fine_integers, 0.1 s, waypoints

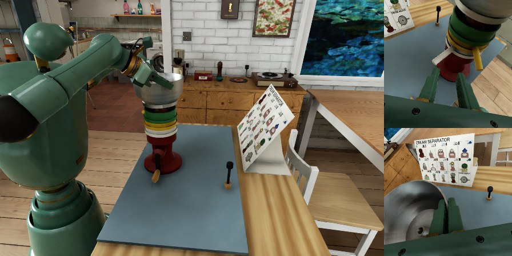R 580 -66 380, 71 45 -55, 47 -88 -11, 4. L 464 170 248, 49 -63 -61, -79 -61 -1, 30. Base. Camera 720 -783 593, -8 89 -45, 100 9 1
57959,-6568,38049,-24532,-5354,-12737,404,46394,16980,24824,22529,-11146,11188,3009,0,0,0

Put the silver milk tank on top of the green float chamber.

57879,-6442,36965,-24498,-5338,-12671,26,46412,16958,24938,22476,-11161,11118,3009,-21,6,8
